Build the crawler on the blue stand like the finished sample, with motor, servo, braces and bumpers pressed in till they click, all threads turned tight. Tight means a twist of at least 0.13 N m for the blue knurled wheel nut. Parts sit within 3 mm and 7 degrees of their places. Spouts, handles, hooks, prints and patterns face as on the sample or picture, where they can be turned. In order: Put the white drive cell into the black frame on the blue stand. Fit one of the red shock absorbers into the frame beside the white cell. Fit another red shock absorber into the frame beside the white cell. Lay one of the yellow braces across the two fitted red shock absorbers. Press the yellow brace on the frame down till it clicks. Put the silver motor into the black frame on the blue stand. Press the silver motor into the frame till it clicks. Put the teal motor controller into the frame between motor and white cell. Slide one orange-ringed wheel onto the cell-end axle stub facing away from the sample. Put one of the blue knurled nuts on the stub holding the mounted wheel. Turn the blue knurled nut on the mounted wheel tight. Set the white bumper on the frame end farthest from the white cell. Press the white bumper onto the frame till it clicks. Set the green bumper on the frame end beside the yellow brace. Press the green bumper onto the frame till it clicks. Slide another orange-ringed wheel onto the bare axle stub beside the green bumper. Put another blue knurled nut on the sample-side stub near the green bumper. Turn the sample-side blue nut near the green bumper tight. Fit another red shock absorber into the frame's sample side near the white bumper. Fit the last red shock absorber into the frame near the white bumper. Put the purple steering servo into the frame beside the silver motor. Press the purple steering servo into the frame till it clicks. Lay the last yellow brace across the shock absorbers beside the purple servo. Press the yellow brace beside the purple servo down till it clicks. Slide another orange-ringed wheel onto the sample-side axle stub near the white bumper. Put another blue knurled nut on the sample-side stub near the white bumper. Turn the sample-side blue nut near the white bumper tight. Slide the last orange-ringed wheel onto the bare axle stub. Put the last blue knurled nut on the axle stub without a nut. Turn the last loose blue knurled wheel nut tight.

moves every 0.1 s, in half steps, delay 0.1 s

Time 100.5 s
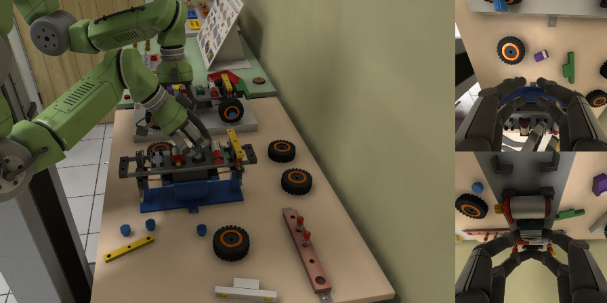C537 R486635430559580508485501599029t518478646i518523646m482505641r482494641e410596360 L468635465504598483598500517016t518516646i518484646m482484647r482516647e391586487

hold
R500500500
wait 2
R500502500
R500506500t500518494i500473490m500488494r500512495
R500506500t500506498i500490497m500496498r500504498
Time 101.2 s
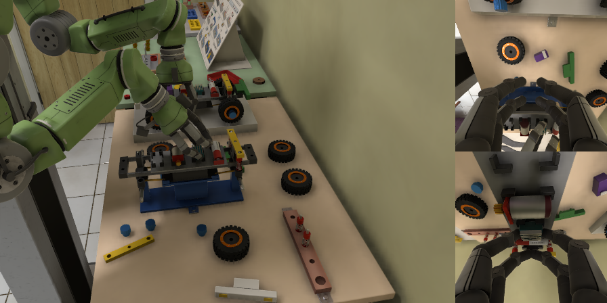C537 R486636430559580509485500599029t518478646i518523646m482505641r482494641e410596360 L468635465504598483598499517016t518516646i518484646m482484647r482516647e391586487

R500508500t500499500i500501500m500501500r500499500
Rm500501500
Rt500499500i500502501m500502500r500498500
Rt500498500i500502500m500502500r500498500
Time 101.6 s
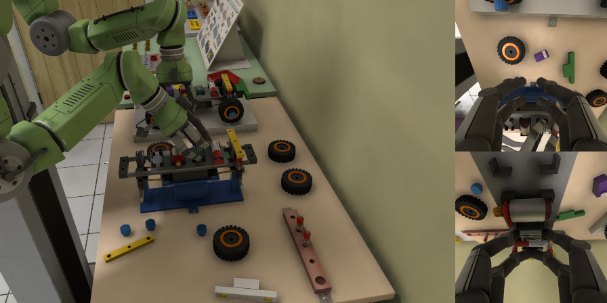C537 R486636430559580509485500599033t518476647i518525646m482507642r482492642e409596360 L468635465504598483598499517016t518516646i518484646m482484647r482516647e391586487

Rt500495500i500505500m500508501r500492501
Rt500494500i500506500m500515503r500486503
Rm500516504r500485504
Rt500499500i500501500m500513503r500488503
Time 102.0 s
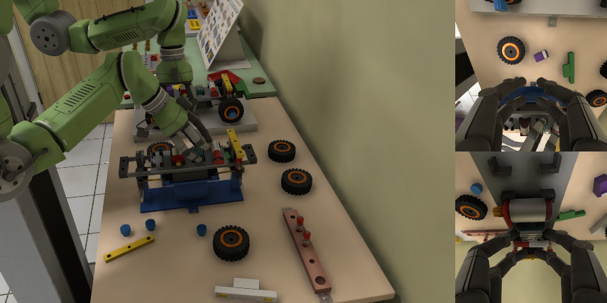C537 R486637430559580508485501599044t518470647i518530646m482519644r482481644e410596360 L468635465504598483598500517016t518516646i518484646m482484647r482516647e391586487

Rt500503500i500498500r500493502
Ri500497500m500504501r500496501
hold
hold
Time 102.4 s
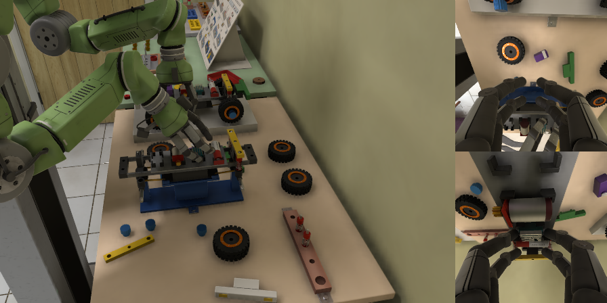C537 R486637430559580508485501599039t518473647i518528646m482526646r482474646e410596360 L468635465504598483598500517016t518516646i518484646m482484647r482516647e391586487

R500498500
R498492498
R496484498
R500472500
R512462503500502500500t500497500i500502500m500504500r500496500
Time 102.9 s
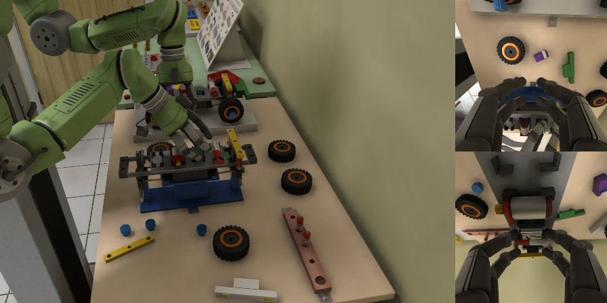C537 R486634430559580508485501599039t518473647i518528646m482527646r482474646e410596360 L468635465504598483598500517016t518516646i518484646m482484647r482516647e391586487

R537458509500506502500t500491500i500508500m500509500r500491500
R563462516501510506500t500486500i500513500m500514500r500486500 L500500498t500498500i500502500m500504500r500497500
R588472522505522510500t500483500i500517500m500517500r500482500 L501496488t500496500i500505500m500506500r500495500
R604482525507534515500t500483500i500519500m500519500r500481500 L502494474498500500500t500496500
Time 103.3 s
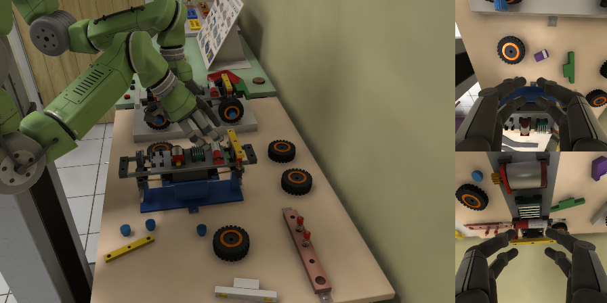C537 R495626432557582506491499600058t518463647i518536647m482536647r482464646e415599375 L468635464504598483598499517014t518515646i518485646m482486647r482515647e391586487

R612488526507540517500t500488500 L504488452488500499500t500496500i500505500m500506499r500495500
R610496524505544516500i500508500m500508500 L508484430478500496500t500496500i500505500m500506499r500495500
R607508521505544516500 L508480412468500495500t500496500i500505500m500506500r500495500
R603520521503546514500 L507480396461500493500t500496500i500505500r500495500
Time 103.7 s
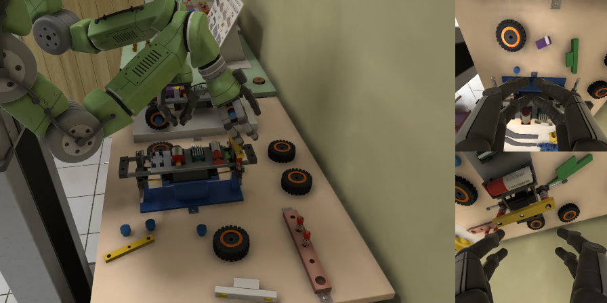C537 R519625437546588494521496598087t518448647i518552647m482552647r482448646e438597396 L469632452505596473598500518003t518510646i518491647m482493646r482509647e393587489

R591538518503546510500 L508482390457500492500t500496500i500505500r500495500
R579558517501544508500 L507488394459502492500i500501500r500498499
R565578514499542508500 L505496420472502496500t500492496i500512494m500514493r500486493
R549590510499540506500 L502504450486500499500t500488494i500518491m500520490r500480490
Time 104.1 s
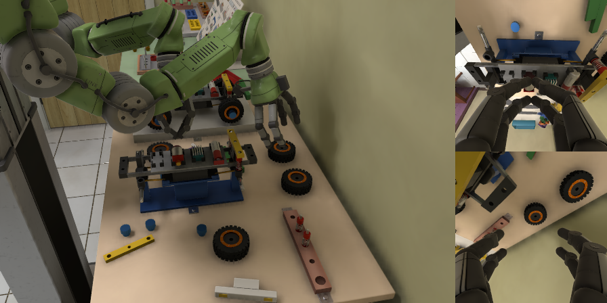C537 R538635440534592481552498585088t518448647i518552647m482552647r482448646e457591409 L471629430509585448599500517000t518507647i518493647m482494648r482507647e395589490

R530592505500530502500 L500506474t500496498i500508497m500509496r500491497
R514584501500518500500 L499508488t500498499i500505498m500506497r500494497
R504562500 L496510496m500505497r500494497
R498540498500502498500 L496512498t500498499r500494497
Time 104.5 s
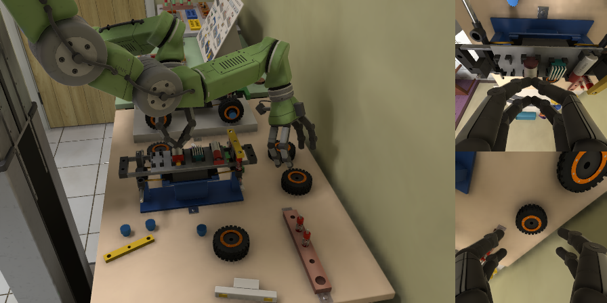C537 R544653441526593474568501573088t518448647i518552647m482552647r482448646e465588413 L472630425509583445598501517000t518507646i518494647m482495647r482507647e396590490

R496520498 L498512500
L498514500i500504498
R498502500 L498518500m500505498r500495498
L500522500
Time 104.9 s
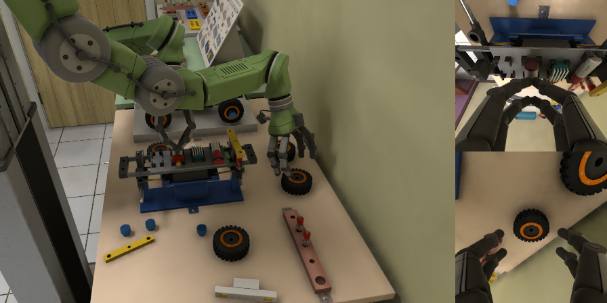C537 R544656441527593474568500573088t518448647i518552647m482552647r482448646e465588414 L471631425510582444598500517000t518507646i518495645m482494647r482506647e396591490

R500502500 L500522502
L500522502
Lt500498499
Li500503501r500496498
hold
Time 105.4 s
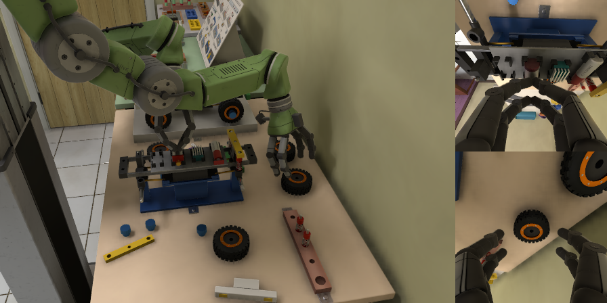C537 R544657441527593474568500573088t518448647i518552647m482552647r482448646e464589414 L471632425510582444598500517000t518507646i518495644m482494647r482507647e396591490

hold
Lt500498499m500504498
R504500498
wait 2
Lr500496498
hold
R502504498 Lt500499499i500502501
R502510498 Lm500504498
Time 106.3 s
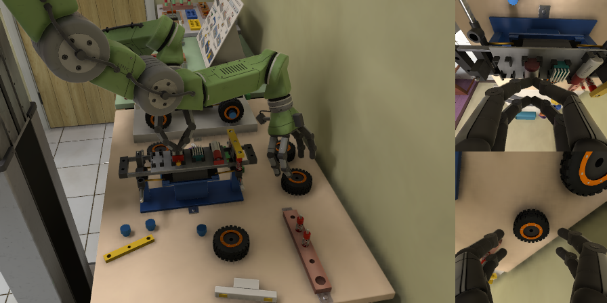C537 R544657441527593474568500573088t518448647i518552647m482552647r482448646e465588414 L471632425510582444598500517000t518507646i518495644m482494647r482507646e396591490

R504520496
R506532497
R508540495
R508540495 Li500502501
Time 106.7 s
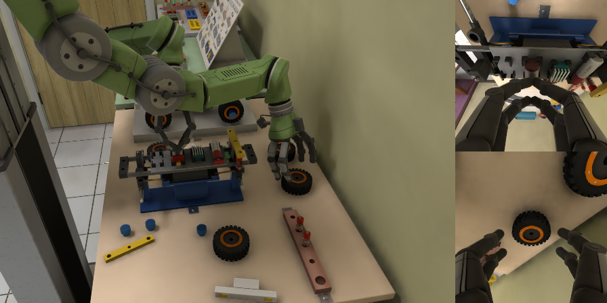C537 R545662440527593474568500573088t518448647i518552647m482552647r482448646e466588414 L471632424510582444598500518000t518508645i518495644m482494646r482507646e396591490

R507536495
R505526494
R504514496t500508500i500495500m500495500r500506500 Lr500497498
Rt500512500i500489500m500489500r500512500
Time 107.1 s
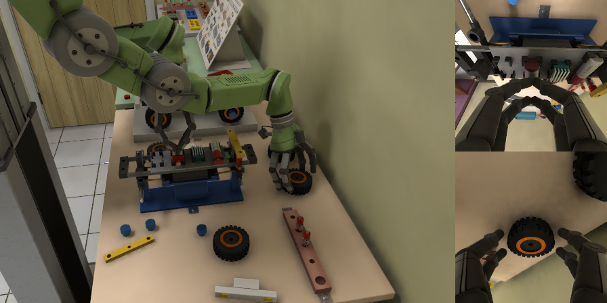C537 R546668439527593474568501573088t518448647i518552647m482552647r482448646e468588415 L471632425510582444598500518000t518508645i518495644m482494646r482507646e396591490

R502502500t500506500i500494500m500494500r500506500
Rt500505500i500490500m500490500r500510500
Rt500515498i500477497m500477497r500523497
Rt500527494i500462491m500462491r500538491 Lm500503498
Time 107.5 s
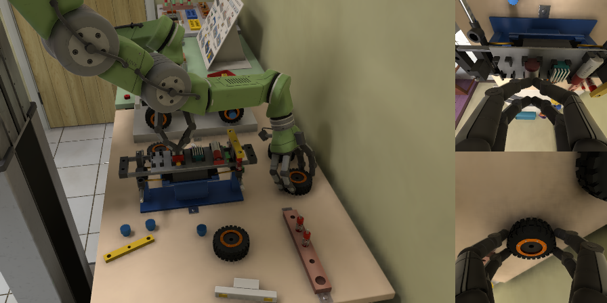C537 R546669439527593474568500573072t518456647i518544647m482544647r482457646e468587415 L471632424510582444598500518000t518508645i518495644m482494646r482507646e396591490

Rt500529494i500460490m500461490r500540490
Rt500527494
Rt500524495i500464491m500465491r500535491
Rt499521496i500468493m500469493r500530493
Rt499518497i500471495m500472495r500527495
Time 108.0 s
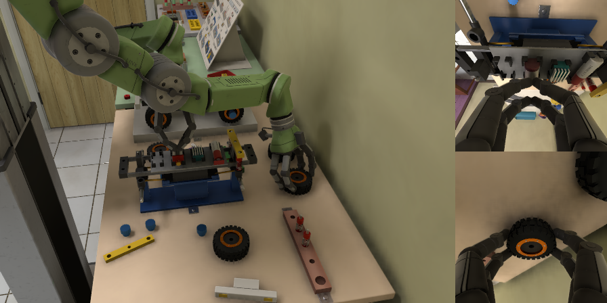C537 R546669439527593474568500573068t519459646i518543646m482542647r482459646e468587415 L471632424510582444598500517000t518508645i518495644m482494646r482507646e396591490

R500494500t499516498i500475496m500475496r500524496
R500482500t500515498m500476496r500523496
R500460498504500500500t500516498
R499434492508502503500t500518497i500473495m500473495r500526495 Li500503501
R493414483518506506500t499519497i500471495m500472495r500528495 Lt500498500
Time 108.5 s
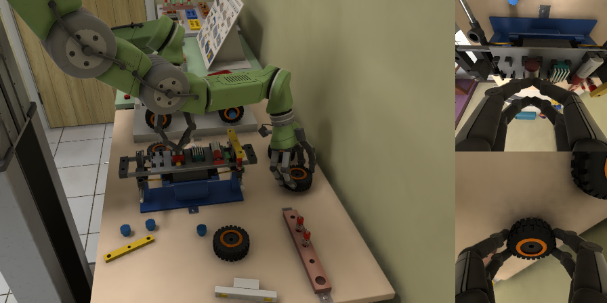C537 R546663439527593476568499573069t519458646i518543647m482542647r482459646e466589412 L472632425510582444598500517000t518508645i518495644m482494646r482507646e396591490

R486406475533510509500
R477412462545514514500
R472426451553518519500 Lt500498499
R467444443556520521500
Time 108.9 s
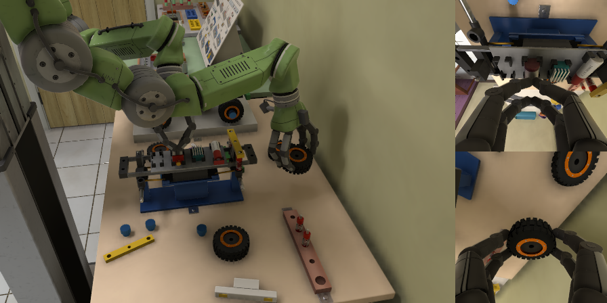C537 R542644434519598499574486565068t518458646i518543647m482542647r482459646e460590401 L471632424510582444598500517000t518508646i518495644m482494646r482507646e396591490

R460458434556520523500
R454474430556518527500
R452488426558518529500
R451498423557518531500t500518497i500472495m500473495r500527495
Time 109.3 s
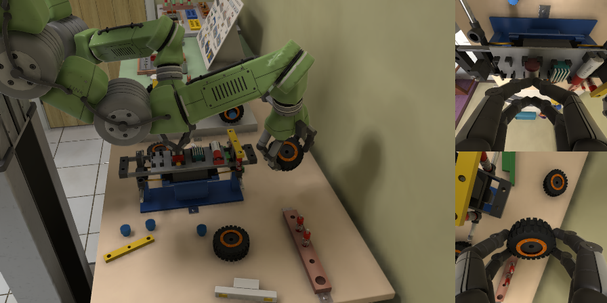C537 R532635421506593537585476546068t518458646i518543647m482542647r482459646e453591388 L471632424510582444598500517000t518508646i518495644m482494646r482507646e396591490

R450506425555516533500
R450512425555514535500 Li500502501
R450516425555512537500
R454524432549510536500
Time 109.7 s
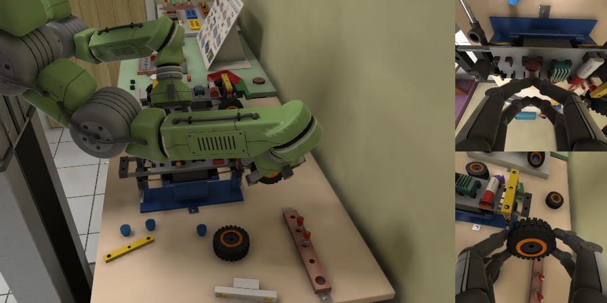C537 R520636406493570571595482527068t519458646i518543647m482542647r482459646e451590379 L471632424510582444598500517000t518508646i518495644m482494646r482507646e396591490

R459536440541508532500
R469548459532506527500
R485558483522502520500
R495556506515500513500
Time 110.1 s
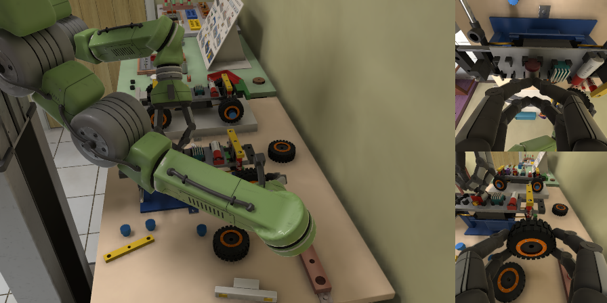C537 R512643396485544589598496518068t519458646i518543647m482542647r482459646e459588371 L471632424510583444598500517000t518508646i518495643m482494646r482507646e396591490

R498544520507502507500 Lt500498499
R498528524502502502500
R498512520
R499504514
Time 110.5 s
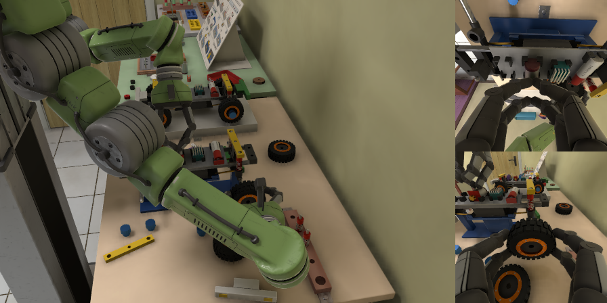C537 R512651399484538591598499518068t519458646i518543647m482542647r482459646e460591371 L471632424510583444598500518000t518508646i518495644m482494646r482507646e396591490

hold
R502500502
hold
hold
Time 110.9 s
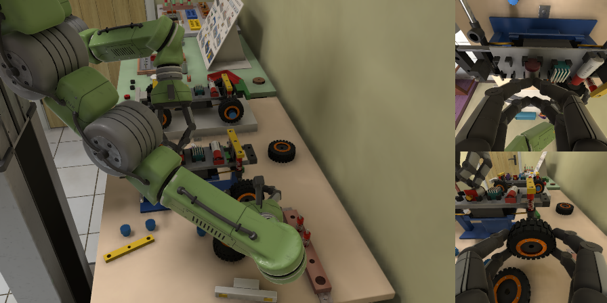C537 R511651400484538591598499518068t519458646i518543647m482542647r482459646e460591371 L471632424510583444598500517000t518508646i518495643m482494646r482507646e396591490

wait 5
R502502502
hold
hold
hold
R502500504502500502500
R501502506
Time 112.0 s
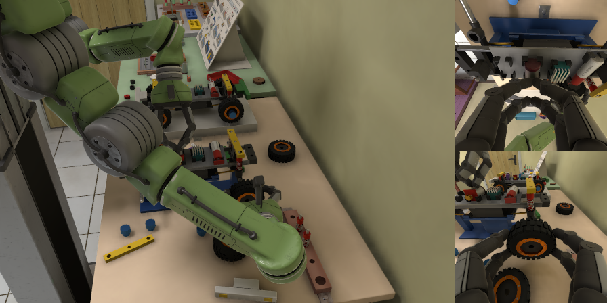C537 R511651401484538591598500518068t519458646i518543647m482542647r482459646e460591371 L471632424510583444598500517000t518508646i518495643m482494646r482507646e396591490

R499502510504500500500 Li500501501
R499502514 Lt500499499
R499502512
R499502508
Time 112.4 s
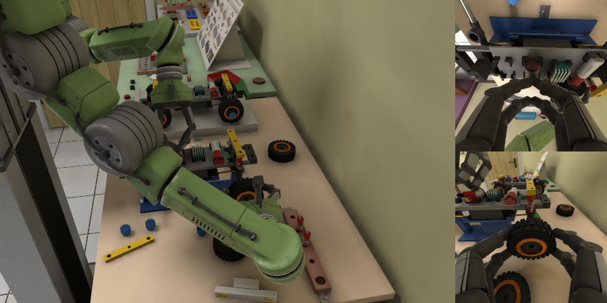C537 R511652403484536592598500518068t519458646i518543647m482542647r482459646e460591372 L471632424510583444598500517000t518508645i518495643m482494646r482507646e396591490

R499502508
R499500508 Lt500498500
Li500502502
hold
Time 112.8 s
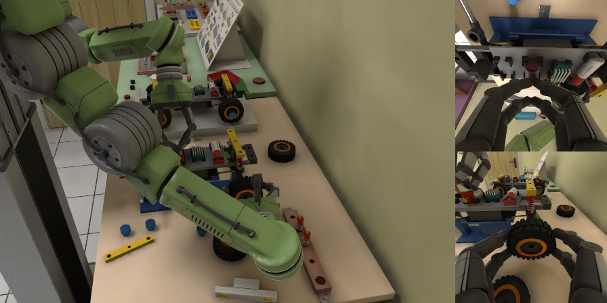C537 R510651404484536592598500518068t519458646i518543647m482542647r482459646e459592373 L471632424510583444598500517000t518508645i518495643m482494646r482507646e396591490

R502502502 Lt500495498i500506500m500509497r500492497
Lt500494498i500507500r500491497
Lm500510497
hold
hold
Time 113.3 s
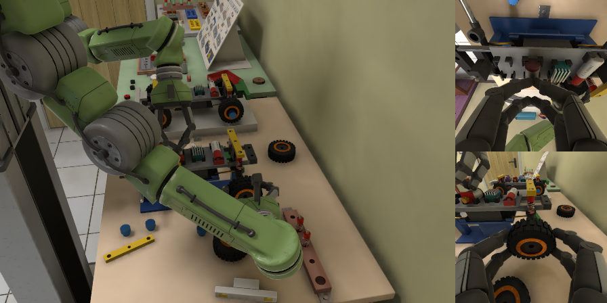C537 R510652404484536592598500518068t519458646i518543647m482542647r482459646e459592373 L471632424510583444598500517000t518507646i518495644m482495646r482507646e396591490

R502500504 Lm500510496r500490496
R501500510 Lt500494498
R498500520
R496500528 Li500508499m500511496
R495500530
